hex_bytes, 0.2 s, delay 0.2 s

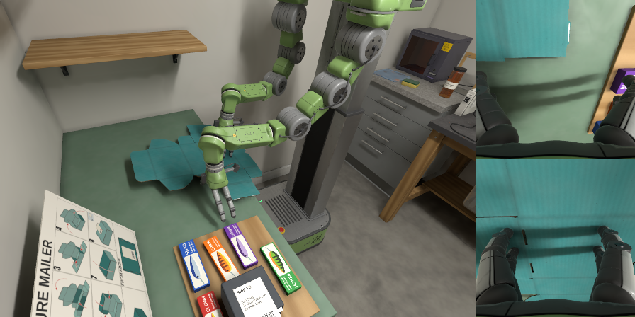R -51 715 959, -16 98 -8, 43 0 -90, 126, tips 19 -75 146, 18 74 146, -18 74 146, -18 -75 146. L -46 708 614, 4 99 -10, 44 -11 -89, 126, tips 18 101 127, 18 -103 128, -18 -102 129, -18 102 129. Base. Camera 1550, 3 64 77, 100 -4 0

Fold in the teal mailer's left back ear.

8008008007ED8E280F000800800800800800800800800800800800800809717776800800800000800800800800800800800800800800800800800800800
